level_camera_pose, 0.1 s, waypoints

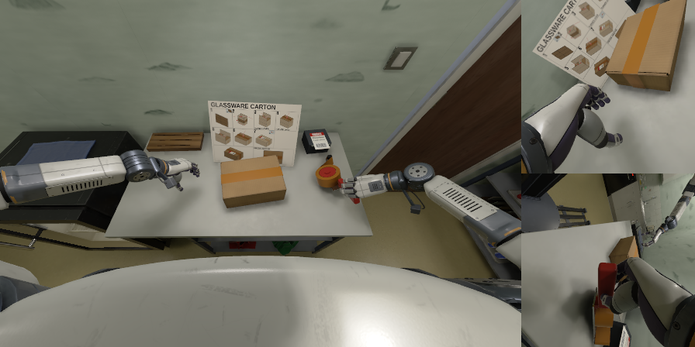R 361 631 324, -18 86 47, -94 -1 -34, 18, tips 13 33 123, 21 66 126, 4 67 125, -12 60 121, -27 63 109. L -289 605 352, -4 100 -6, -54 -7 -84, 68, tips 15 -5 124, 21 -88 125, 4 -88 125, -12 -88 122, -27 -89 109. Base. Head 0 57. Camera 746, 0 84 54, 100 0 0
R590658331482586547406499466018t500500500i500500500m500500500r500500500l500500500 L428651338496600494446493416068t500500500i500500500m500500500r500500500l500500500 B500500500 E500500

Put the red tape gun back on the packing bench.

R591663328478586546407495464002t506516494i500493499m500493497r500499500 L428651338496600495447494416069l499499500 B500501500 E504499
